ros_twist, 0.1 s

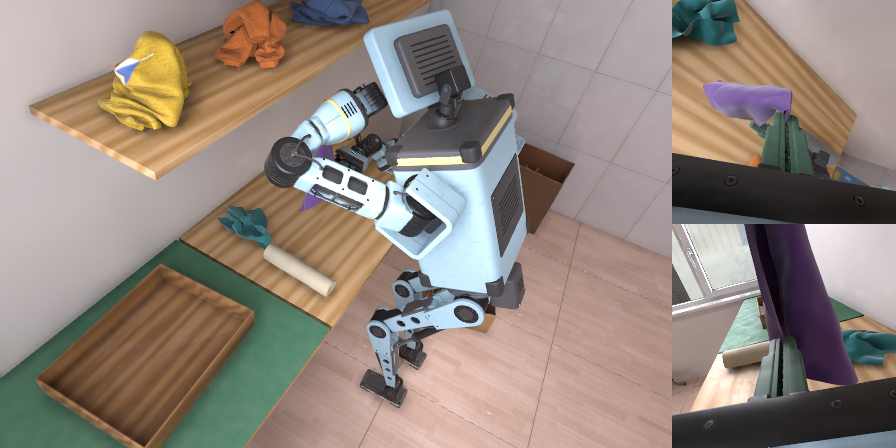R 419 12 191, 12 99 -4, 99 -12 1, 2. L 413 61 382, 58 -18 -80, 31 -85 42, 2. Base. Camera -139 1115 1149, 31 -65 -69, -85 -51 10

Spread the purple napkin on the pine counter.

right_twist: {linear: {x: 0.009, y: -0.119, z: 0.037}, angular: {x: -0.57, y: 0.06, z: 0.12}}
right_gripper: {position: 0.005}
left_twist: {linear: {x: 0.017, y: 0.004, z: -0.015}, angular: {x: -0.51, y: 0.07, z: 0.30}}
left_gripper: {position: 0.001}
cmd_vel: {linear: {x: 0.000, y: 0.000}, angular: {z: 0.00}}
